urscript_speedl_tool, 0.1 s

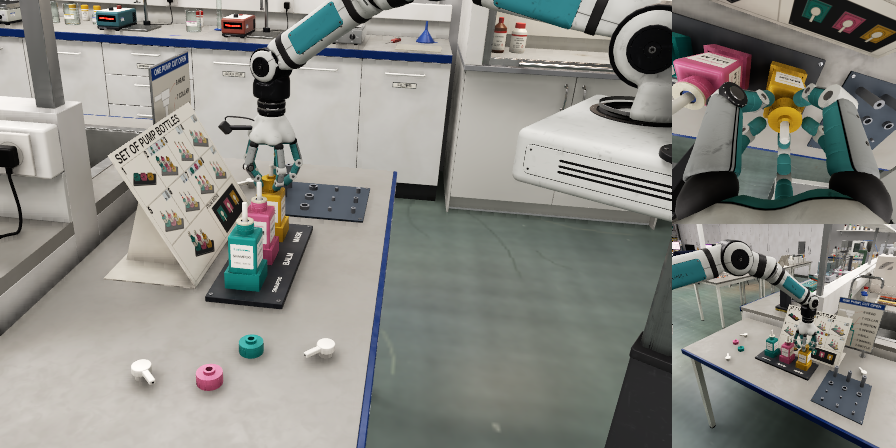R -125 490 1293, -1 100 0, 72 1 69, 47, tips 0 -32 146, 30 -9 146, 19 26 147, -18 25 146, -31 -10 147. Base. Camera 633, 2 42 91, 100 -4 0

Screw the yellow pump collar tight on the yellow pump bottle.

speedl(in_tool([0.005, -0.007, 0.003, 0.00, -0.02, -1.93]), a=5)
rq_move(179)
set_thumb([0.000, 0.000, 0.000])
set_index([0.000, 0.000, 0.000])
set_middle([0.000, 0.000, 0.000])
set_ring([0.000, 0.000, 0.000])
set_little([0.000, 0.000, 0.000])
set_base([0.000, 0.000, 0.00])
